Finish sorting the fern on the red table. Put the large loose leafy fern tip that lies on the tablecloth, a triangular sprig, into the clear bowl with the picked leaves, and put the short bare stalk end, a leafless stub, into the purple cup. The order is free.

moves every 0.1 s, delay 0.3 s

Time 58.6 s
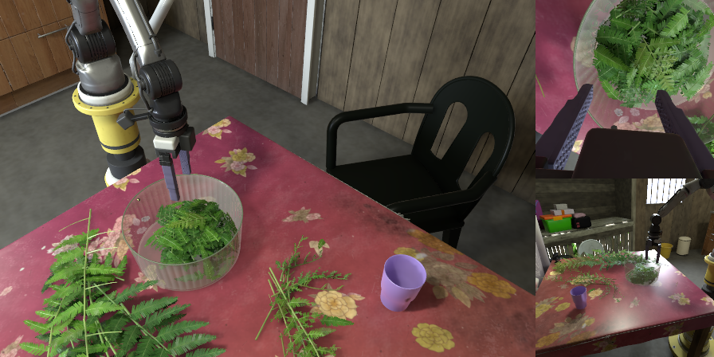C544 R457657415501600499484499401067e424548462

R493515545501492500500
R494523541500493500500
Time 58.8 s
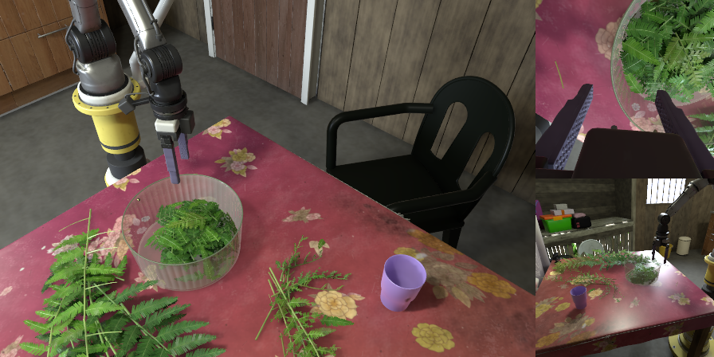C544 R455657426500600499490499400067e422545469

R495532534500494500500
R496539526501495500500e521513491
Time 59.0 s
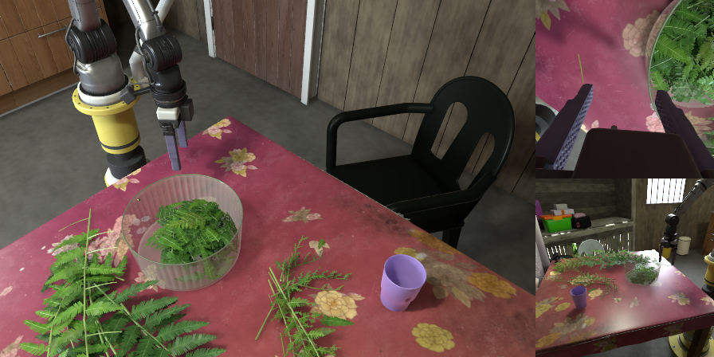C544 R453658437500600500496500400067e420542475

R497540516501496500500
R498536509
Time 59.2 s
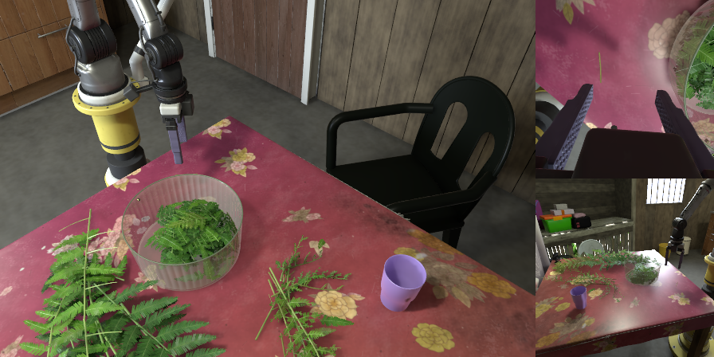C544 R452663446500600499502499400067e420543478

R499526504
R500516501
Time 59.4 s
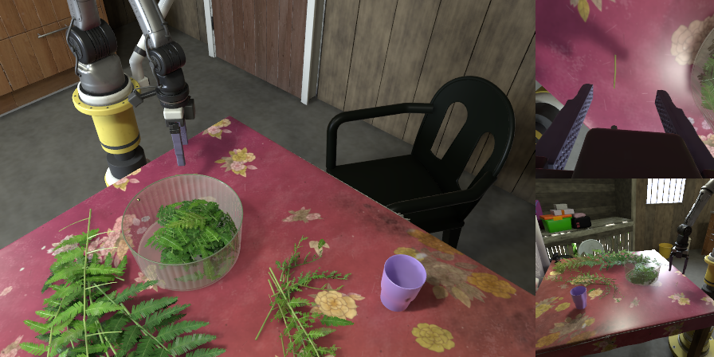C544 R451672452500600500506500400067e425545476

R500507500
hold
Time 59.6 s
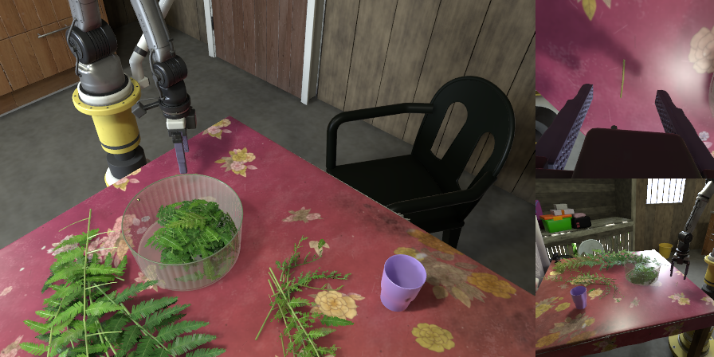C544 R451680454500600500508500400067e430550473

hold
R504502500500501500460
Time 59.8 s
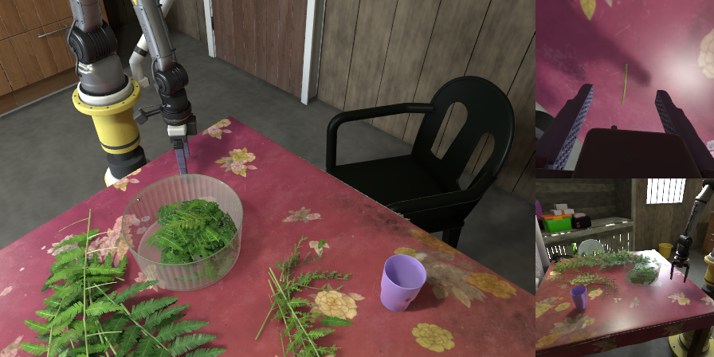C544 R451684455500600500508500400067e432552471

R507505501500502500460
R507509501500502500460
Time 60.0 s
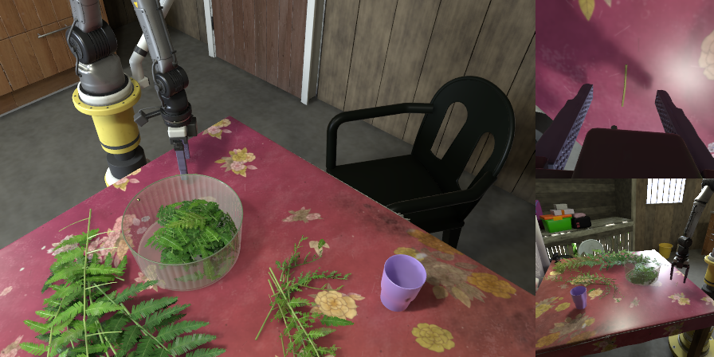C544 R451684455500600500508500400067e432553471

R504511501500502500500
R502510500
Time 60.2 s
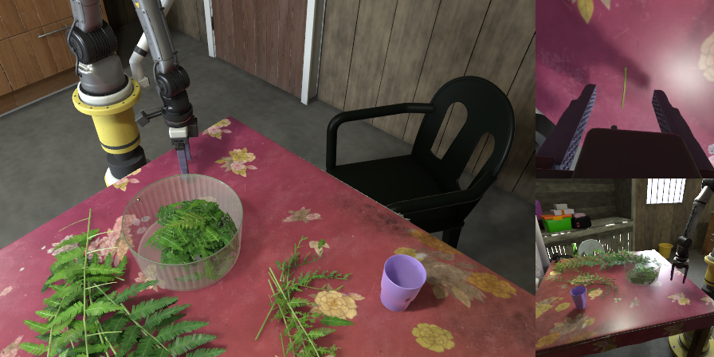C544 R452685455500600500507500400054e433553470

R501508500
R500505500
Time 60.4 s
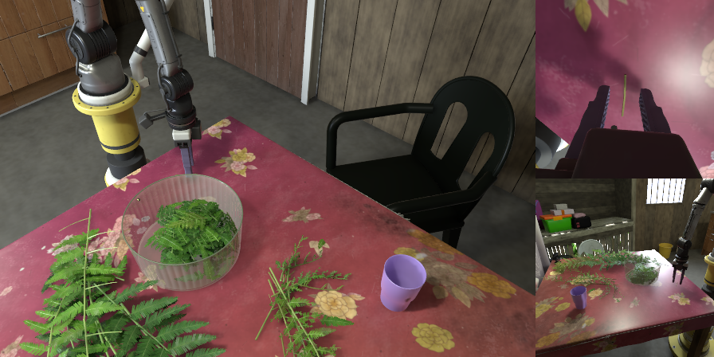C544 R453687455500600500505500400025e435555470

R500503500
hold
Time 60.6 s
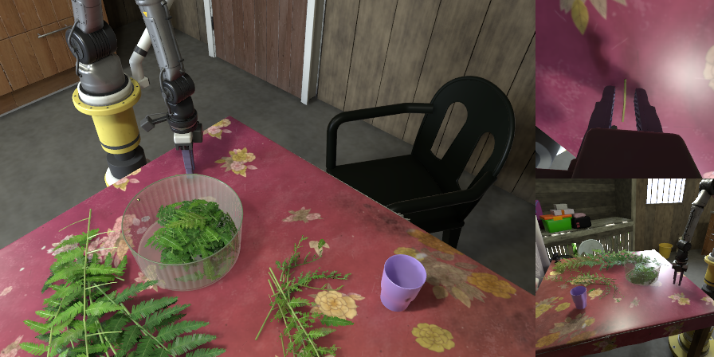C544 R454689455500600500504500400021e436556469

R500501500
hold
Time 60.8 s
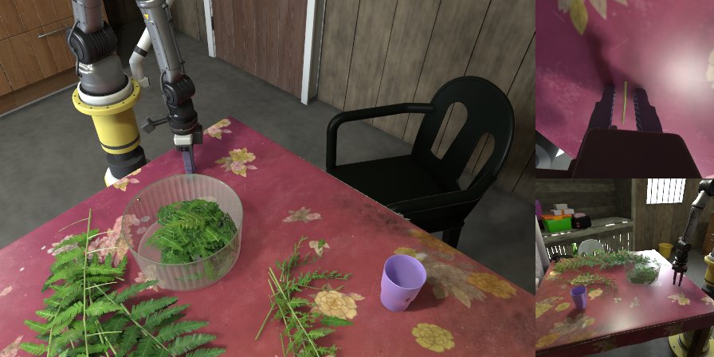C544 R453690455500600500504500400021e437557468

hold
R500501500500500500491
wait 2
R500501500500500500495
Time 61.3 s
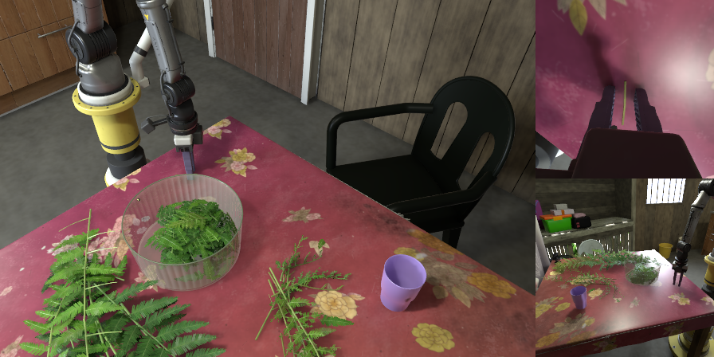C544 R453690455500600500504500400021e437558468

R500501500
R500501500500500500497
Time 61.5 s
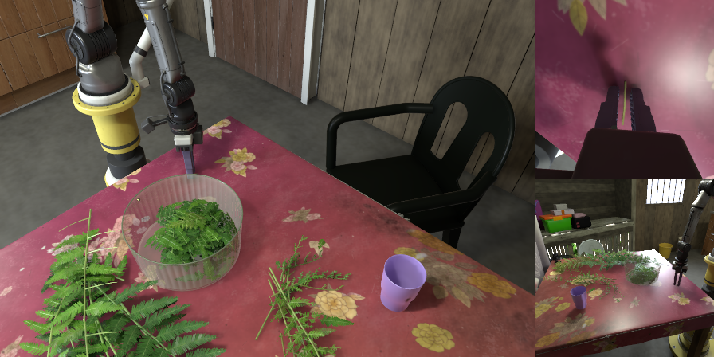C544 R454690455500600500504500400012e437557468

hold
hold
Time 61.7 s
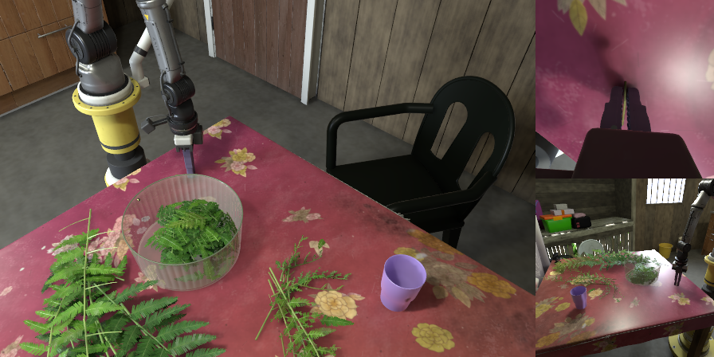C544 R454690455500600500504500400003e437558468

R500499500
R500495500
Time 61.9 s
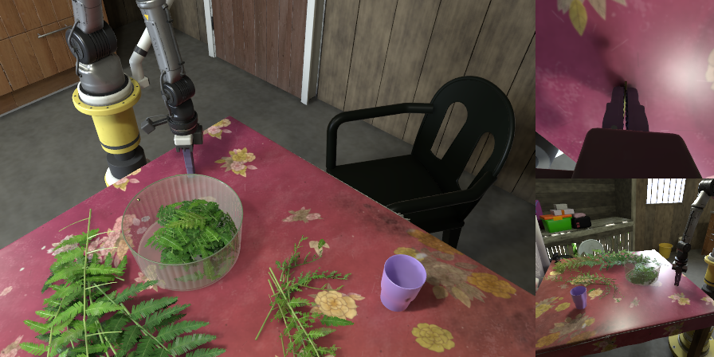C544 R454690455500600500504500400002e437558468

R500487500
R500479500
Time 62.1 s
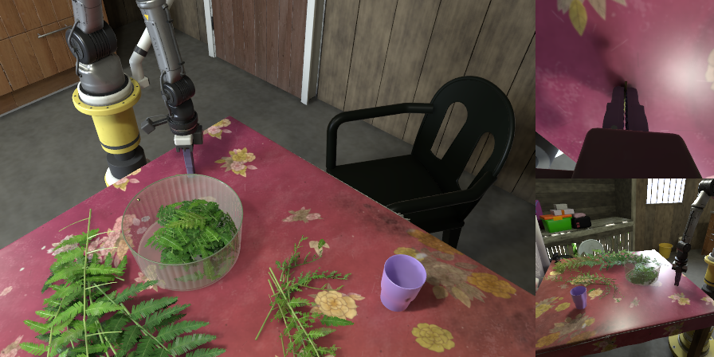C544 R454690455500600500504500400002e437558468

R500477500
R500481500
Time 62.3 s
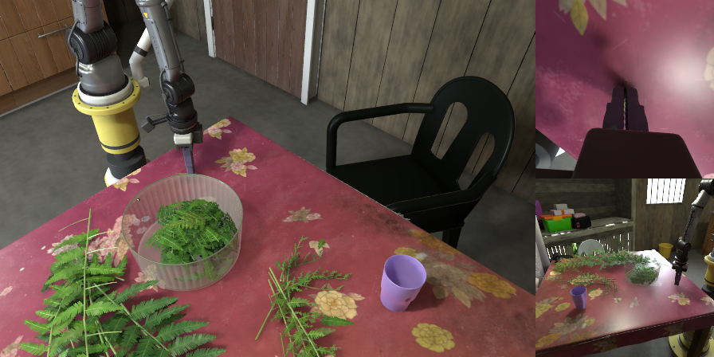C544 R454688455500600500504500400002e437557469

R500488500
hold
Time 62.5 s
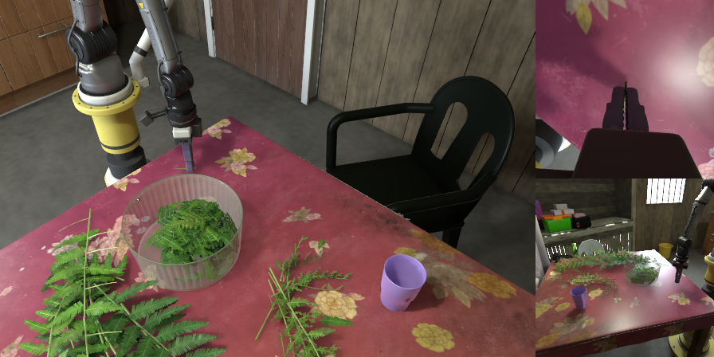C544 R454683455500600500504500400002e434553471

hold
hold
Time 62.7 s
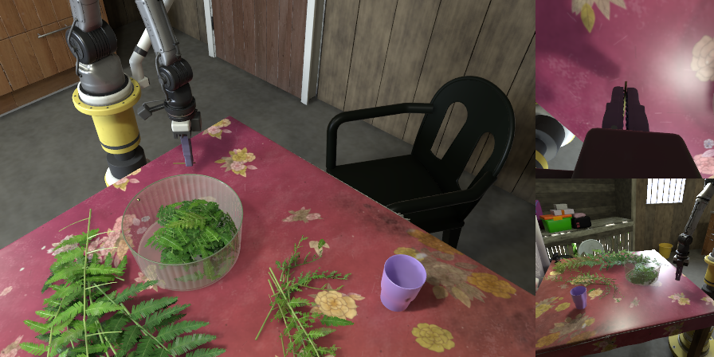C544 R454680455500600500504500400003e431550473

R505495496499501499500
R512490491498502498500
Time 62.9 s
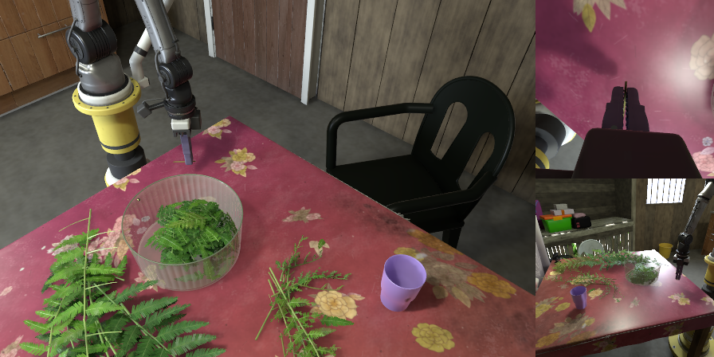C544 R454679455500600500504500400003e430550474

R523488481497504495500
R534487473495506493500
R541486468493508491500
